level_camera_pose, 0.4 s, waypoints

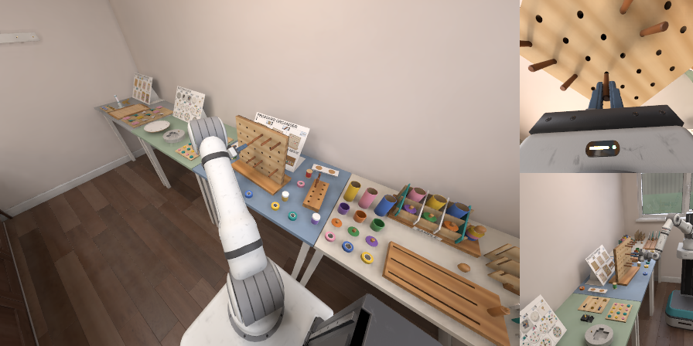R -87 541 811, 68 1 73, -52 71 48, 11. Base. Head -51 42. Camera 790, 0 67 74, 100 0 0
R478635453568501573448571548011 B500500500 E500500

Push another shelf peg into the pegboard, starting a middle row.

R482635457568501573448572547000
